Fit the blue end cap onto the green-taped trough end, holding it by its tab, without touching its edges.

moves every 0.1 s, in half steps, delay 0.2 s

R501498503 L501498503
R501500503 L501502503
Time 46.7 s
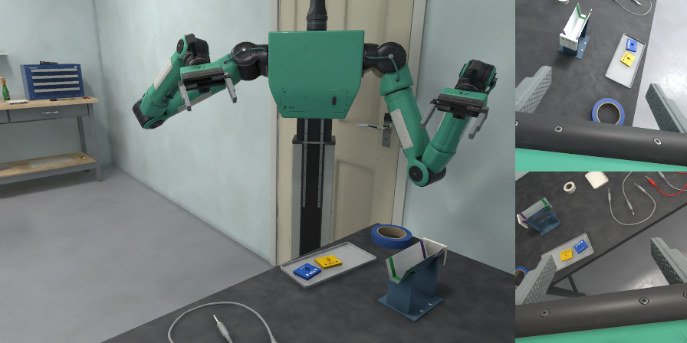C517 R475528501532562428406514470110e407545598 L624544495443561445426490566110e648592570

R501508503e501510498 L501508503e500508500
R501516503e502520496 L501516503e499518497
R502526501e502530496 L502526501e500528496
R502532501e502536496 L502534501e501536498
R501542503e500542500 L501542503e499542502
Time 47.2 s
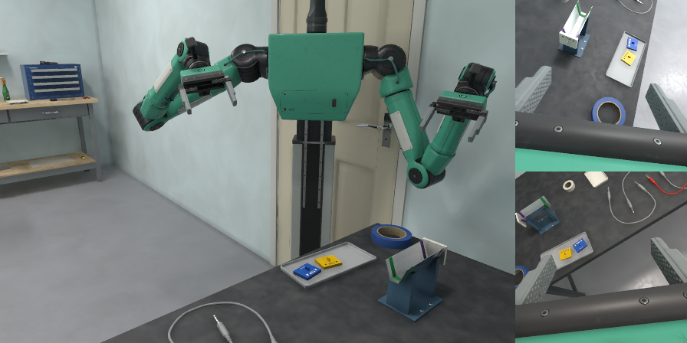C517 R475531501532562429406514470110e407549598 L624547495443561445426490566110e648596570

R501548503e501546503 L501548503e497546507
R501550503e503548504 L501550503e496546509
R501544503e502544501 L501544503e498542504
R501540503e501542498 L502540501e501540498
R501540503e501542498 L502538501e502540496
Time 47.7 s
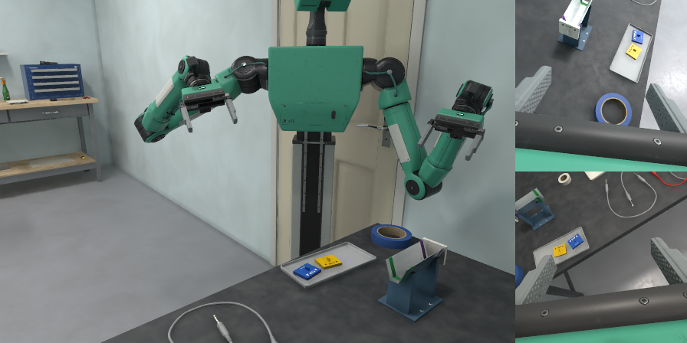C517 R475544501532562428406514470110e407560599 L624560495443561445426490566110e647607572

R501538503e502542496 L501538503e502540496
R501538503e502542496 L501538503e501542498
R501540503e501542498 L501542503e498542499
R501540503e501542498 L502540501e499542497
R501538503e502542496 L500538500e502540496
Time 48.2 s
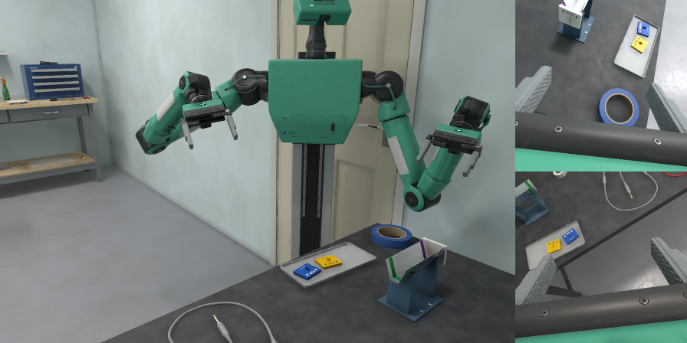C517 R475555501532562429406514470110e407571599 L624571495443561445426490566110e648618572

R502540501e501544498 L499540502e500542500
R502540501e501542498 L501540503e500542500
R499538502e501542498 L501538503e501542498
R499538502e501542498 L501540503e501542498
R501542503e501544498 L501542503e498544499
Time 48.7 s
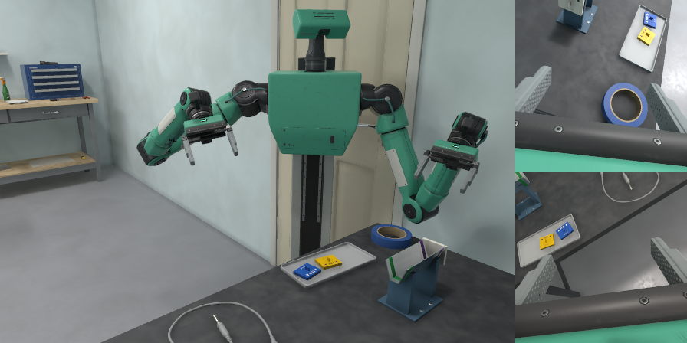C517 R475566501532562429406514470110e407582599 L624582495443561445426490566110e648629571

R501540503e501544498 L502540501e499542497
R501540503e501544498 L502540501e501542498
R502540501e502542496 L501540503e501542498
R502542501e501544498 L501542503e500542500
R501538503e501542498 L502540501e501542498
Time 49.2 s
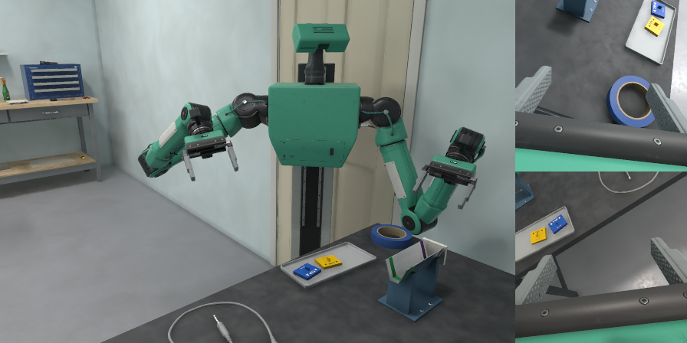C517 R475577501532562429406514470110e407594599 L624593495443561445426490566110e648641571

R501540503e501544498 L502542501e500542500
R501540503e501544498 L499540502e499542497
R499542502e501544498 L499542502e498542499
R499540502e501542498 L501540503e501542498
R502534501e501540494 L501534503e503540495
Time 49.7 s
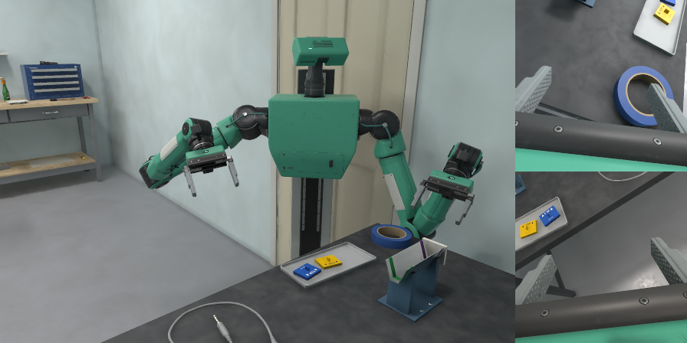C517 R475588501532562429406514470110e407605599 L624605495443561445426490566110e648652571

R502526501e501538489 L502526501e504534487
R501516503e501526494 L502518501e502524490
R501506503 Le502512496
hold
hold
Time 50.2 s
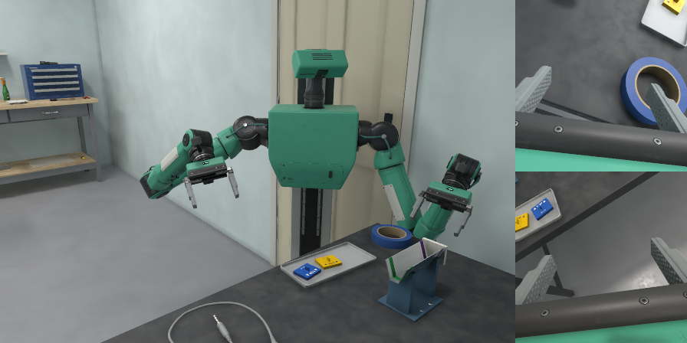C517 R475595501532562429406514470110e407612598 L624611495443561445426490566110e648659569

hold
R519506487499506502486
R542512473499514502472
R564516458496520503500
R580518449496526505483
R588518446496528505500
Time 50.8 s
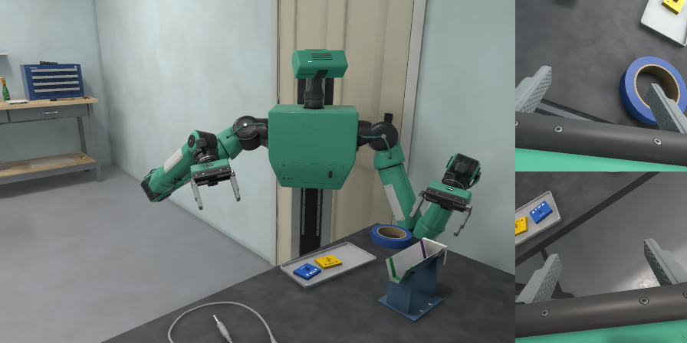C517 R480597497526562426404513476082e413617587 L624611495443561445426490566110e648659570

R590516445496530505486
R591514448496530505500
R591514453496530505486e586484399
R592514455495532506500e570450400
R590512456495534506486e569430402
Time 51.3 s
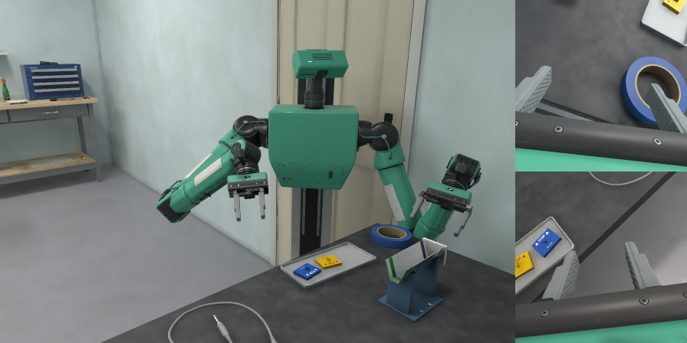C517 R504602482504560420400508502044e437621558 L624611495443561445426490566110e648659570

R590514459496534505500e579420405
R586516463496536505500e585412410 L499500502
R579518469495538506500e595420421
R570520478495538506500e603438438
R559522488497538507500e598450453
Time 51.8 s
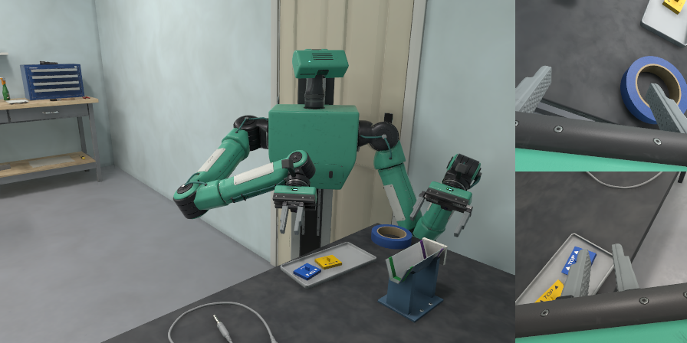C517 R528606471474556421406503534026e459600534 L624611495443561445426490566110e648660570

R548526496497536505500e587438462
R530524503496528503500e566420469
R514518507496520503500e543420479
R502508505499512502500e523448489
hold
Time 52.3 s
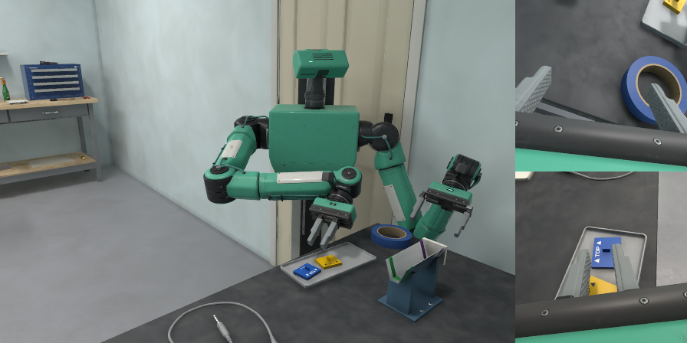C517 R541613469447550431421500561026e479582524 L625611495443561445426490566110e648659570

hold
hold
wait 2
R498498504
hold
hold
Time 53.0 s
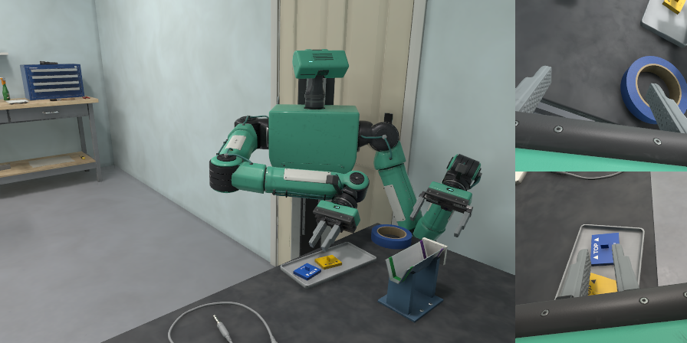C517 R541613469445550433423499564026e480580524 L625611495443561445426490566110e648660570

hold
R490502493500502500500e498486499
R478506481500504500500e499470497
R468514469500510500500e496462498
R465524466499512497500e504462497
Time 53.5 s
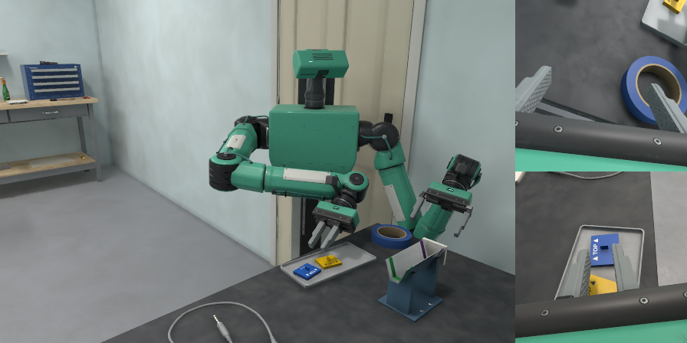C517 R539614467444550434424499565026e479576524 L624611495443561445426490566110e648660570

R473530474498512499500e510470498
R484530488500508500500e515480496
R495522497e512488497
R497514501e507494499
Re504496500
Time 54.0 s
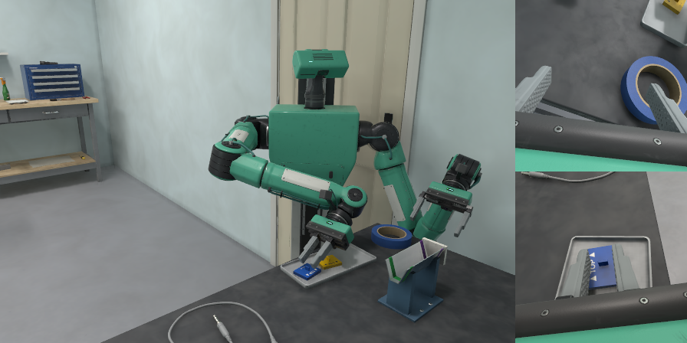C517 R533622461438550439429500571026e481569523 L624611495443561445426490566110e648660570

hold
hold
R499498502500500500474
hold
hold
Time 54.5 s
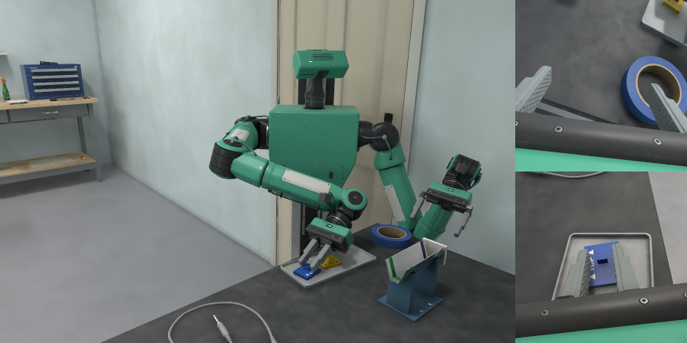C517 R533622461439550439429500571012e482569523 L624611495443561445426490566110e648660570

hold
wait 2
R499482502e502476501
R501464498500498496500e504448502
R505456494498492486500e488440506
R510460489499484475500e466446510
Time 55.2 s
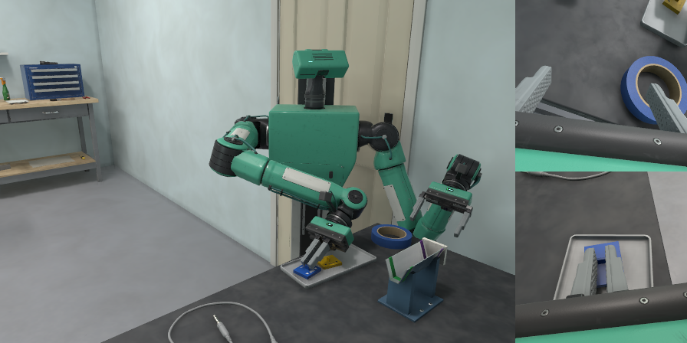C517 R534619460439550438429500570011e482563523 L624611495443561445426490566110e648660570

R510464485499480469500e452462513
R511464481498478468500
R515466478498478468500
R516468476498478468500
R517470473498480468500
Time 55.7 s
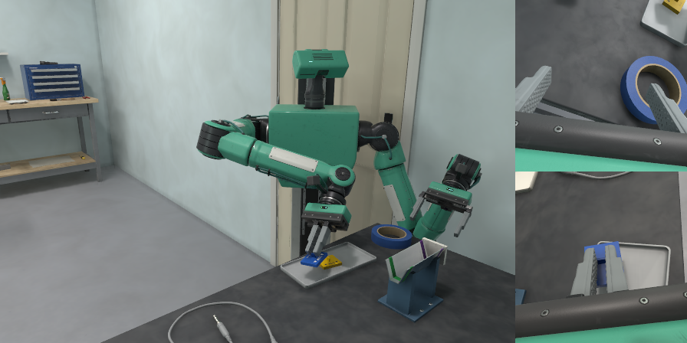C517 R537610456466562430421521557011e470554526 L624611495443561445426490566110e648660570

R518472471497478470500
R519472469497478470500
R519474469498478468500
R520476467498478468500
R521478466496478467500
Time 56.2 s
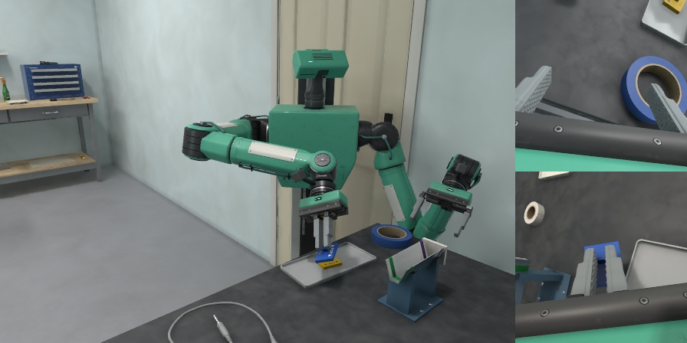C517 R542603447498566425421545541011e459558529 L624611495443561445426490566110e648660570

R522476464496480467500
R521480466498480468500e488524503
R521480466497478470500
R523482465497478470500
R523484465498478468500
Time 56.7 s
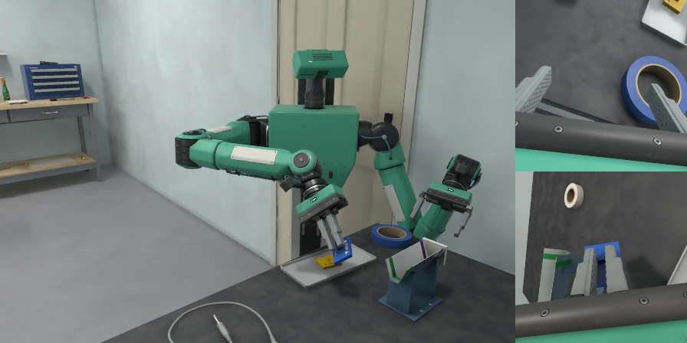C517 R549598438531561427431567526011e454564531 L624611495443561445426490566110e648660570

R523484465498478468500
R523484466498478468500
R524486467498480468500
R522486468495480469500
R521486470495480469500
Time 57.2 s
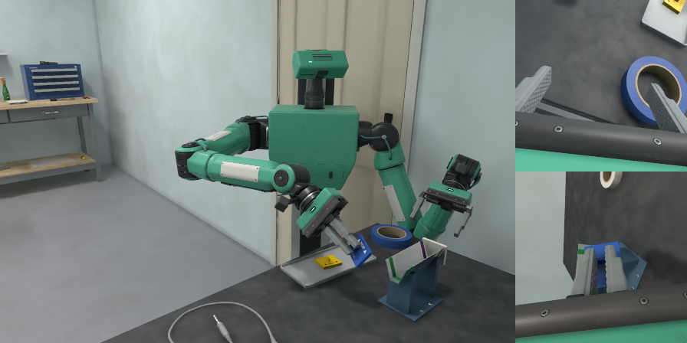C517 R556594428561546436449585513011e456574530 L624611495443561445426490566110e648660570

R520488472498480468500
R520488472498480468500
R520490476495478469500
R519492478495478469500
R518492480498480468500
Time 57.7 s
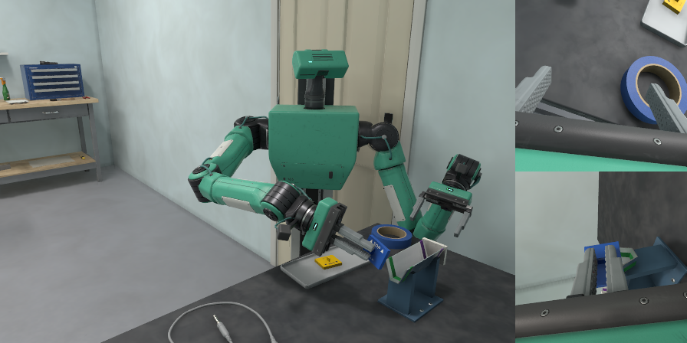C517 R561591420582524449474596504011e469592528 L624611495443561445426490566110e648660570

R517492484497480470500
R513494491497484474500
R511496496498488481500
R504496500498494490500
hold
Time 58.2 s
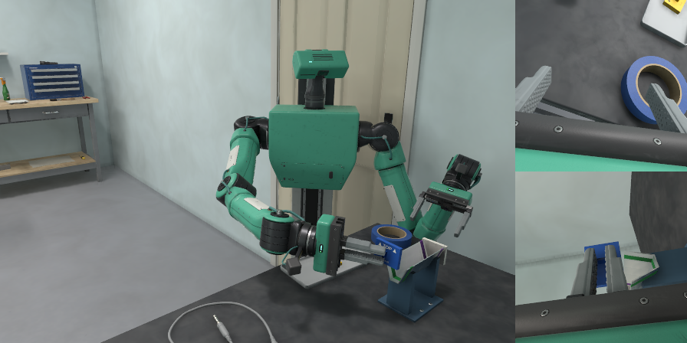C517 R566591415593502462498600500011e489596526 L624612495443561445426490566110e648660570

hold
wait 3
R497496505
hold
R497496505
hold
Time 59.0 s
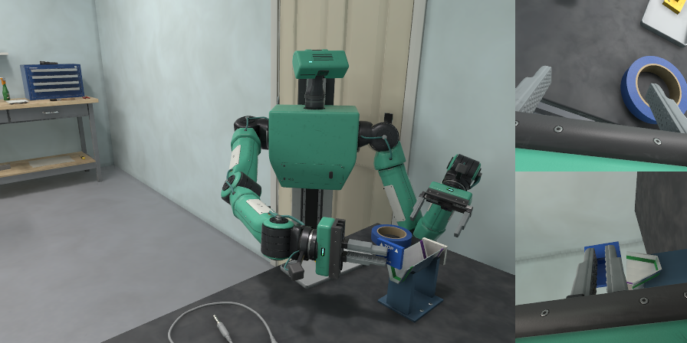C517 R566590415593500463500600500011e490595526 L624611495443561445426490566110e648660570

hold
R499512502
R501526503
R505540504
R506548505
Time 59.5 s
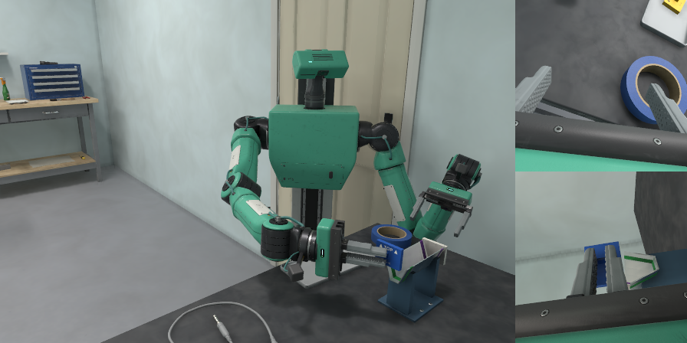C517 R566593415593500463500600500011e491596526 L624611495443561445426490566110e648660570

R507546508501502498500
R510532511
R510516511
R508504511
hold
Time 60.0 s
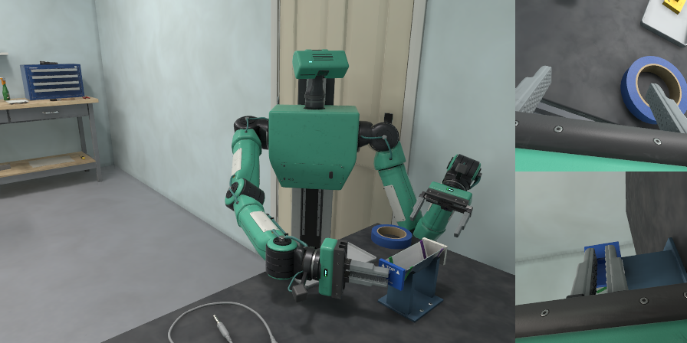C517 R569603416593500462500600500011e493602527 L624611495443561445426490566110e648660570

hold
hold
R499498506502500501500
R501498507
R503498508
R503498508
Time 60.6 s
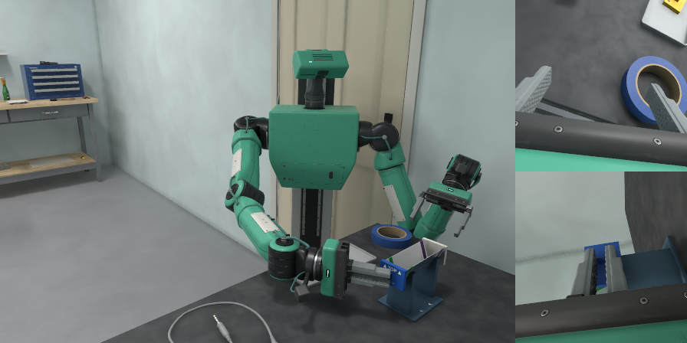C517 R570604417593501462500600501011e492603528 L624611495443561445426490566110e648660570

R505498509
R506498510500498500500
R509498513500496500500
R513498515
R516498518500494500500
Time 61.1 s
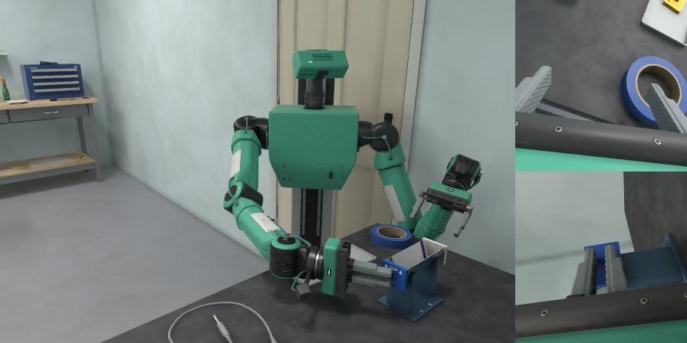C517 R570604418593500462500600501011e492604528 L624611495443561445426490566110e648660570

R519498520 L498496504
R521498521
R522498524
R523498522499492502500 L503498504
hold
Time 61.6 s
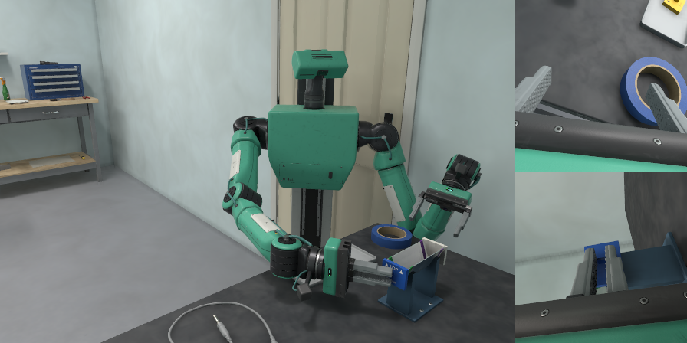C517 R571604418592500462500600501011e491605529 L624611495443561445426490566110e648660570

R518498518 L499498502
R516498517500494500500
R518498518
R523498522
R527498526 L501498503
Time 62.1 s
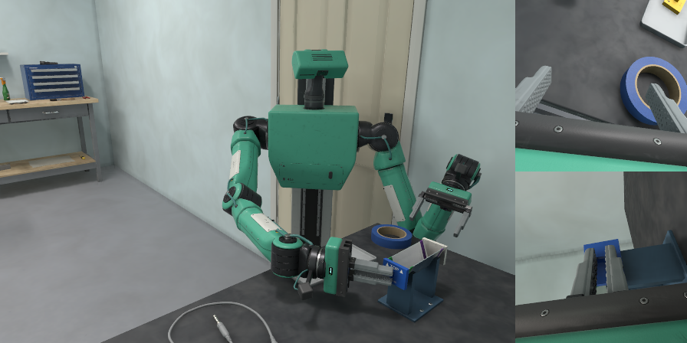C517 R571604419593500462500600501011e491605529 L624611495443561445426490566110e648660570

R527498526
R529498527
L502496505
hold
hold
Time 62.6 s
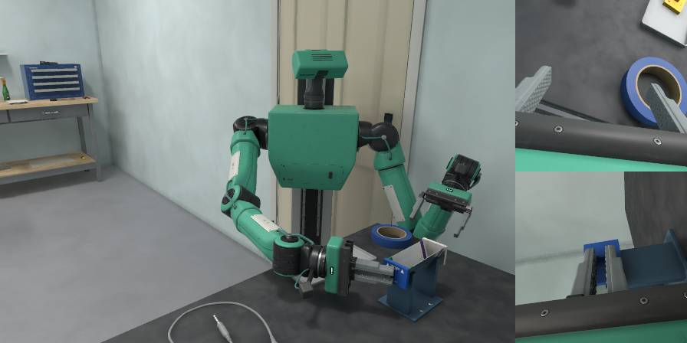C517 R572604419592500461500600501011e490606529 L624612495443561445426490566110e648660570

hold
R517498519500492500500
R511498514500494500500
R505498509
R502498505500496500500
R498498504
R495498502
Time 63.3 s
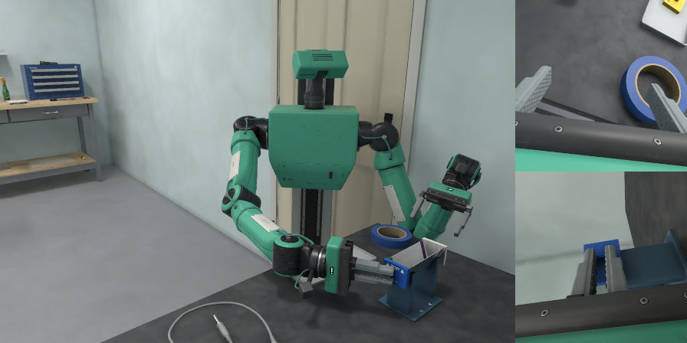C517 R572604419592500462500600501011e491606529 L625611495443561445426490566110e649660570

R493498501
hold
hold
R493498501500502500510
R493498501500502500509
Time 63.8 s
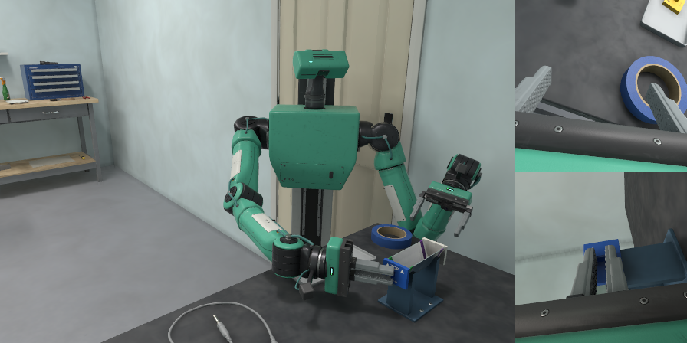C517 R572604419593500463500600501011e491605529 L624611495443561445426490566110e648660569

R498496504 L500498504
hold
L501498503
R498498504
R489498504
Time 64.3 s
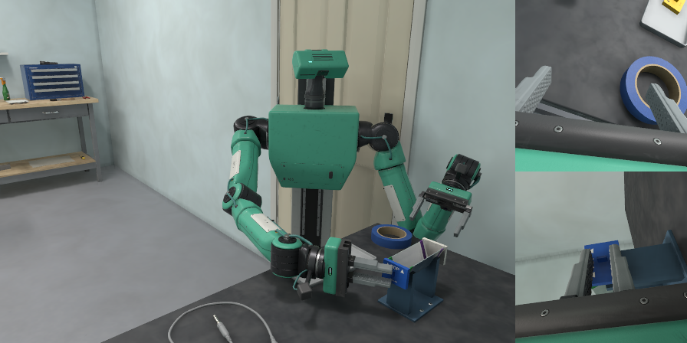C517 R571604419593500462500600501020e491605529 L624611495443561445426490566110e648660570

R478496505
R465492508
R451488510
R436482514500500500540
R424472519500500500540
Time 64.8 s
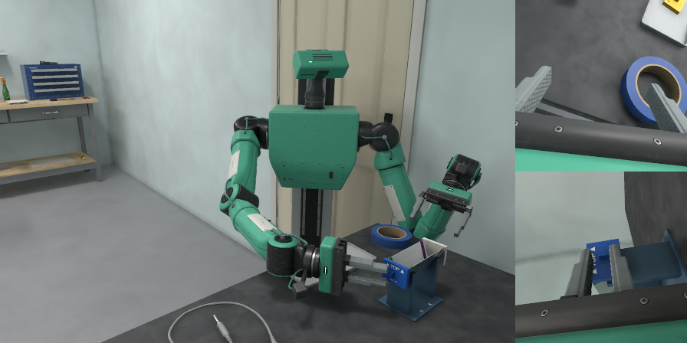C517 R566603420592500462500600501020e485607530 L624611495443561445426490566110e648660570

R428466521500500500540
R442470519500500500521
R464478514
hold
hold
